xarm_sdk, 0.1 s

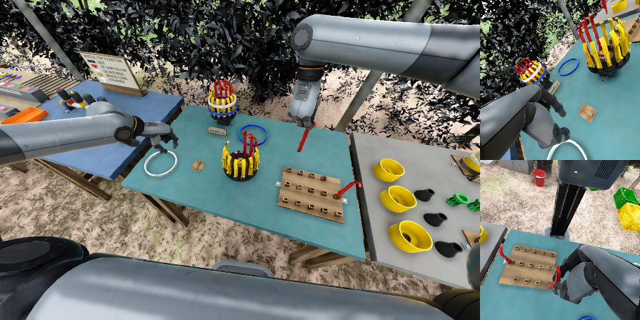R 544 -164 291, 26 -41 -87, -79 43 -44, 0, tips 16 38 123, 24 53 125, 6 44 63, -13 41 57. L 512 331 154, -1 0 -100, -84 55 0, 10, tips 17 -27 124, 25 -65 125, 6 -44 75, -13 -40 66. Base. Camera 125 8 621, 60 7 -79, 11 -99 0
right.set_servo_cartesian([544.5, -164.1, 291.0, -153.2, -11.9, -124.8])
right.set_gripper_position(0)
right.move_thumb(15.8, 37.5, 122.9)
right.move_index(24.0, 53.0, 124.6)
right.move_middle(5.6, 44.1, 63.3)
right.move_ring(-13.4, 41.5, 57.5)
left.set_servo_cartesian([512.0, 331.5, 153.7, 179.8, -0.3, -123.4])
left.set_gripper_position(91)
left.move_thumb(16.8, -27.4, 123.5)
left.move_index(25.1, -64.9, 125.1)
left.move_middle(5.6, -43.5, 74.8)
left.move_ring(-13.1, -40.3, 66.4)
base.move(0.0, 0.0, 0.0)

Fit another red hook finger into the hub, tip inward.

right.set_servo_cartesian([552.0, -105.6, 322.0, -153.2, -11.9, -120.8])
right.move_thumb(18.0, 45.8, 120.3)
right.move_index(23.1, 44.7, 121.6)
right.move_middle(5.6, 45.1, 62.9)
right.move_ring(-13.4, 42.3, 56.6)
left.set_servo_cartesian([511.7, 331.5, 153.5, 179.8, -0.3, -123.4])
left.move_thumb(16.9, -27.3, 123.6)
left.move_index(25.2, -65.0, 125.1)
left.move_middle(5.6, -43.6, 74.4)
left.move_ring(-13.1, -39.9, 66.4)
